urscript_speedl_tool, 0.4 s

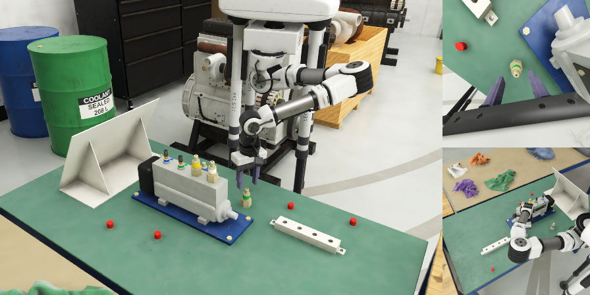R 96 716 1047, 0 100 0, -88 0 -48, 50. Base. Camera 809, 1 48 87, 100 -1 0

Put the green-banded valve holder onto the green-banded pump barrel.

speedl(in_tool([-0.001, 0.000, 0.115, 0.00, 0.00, 0.00]), a=5)
rq_move(139)
set_base([0.000, 0.000, 0.000])
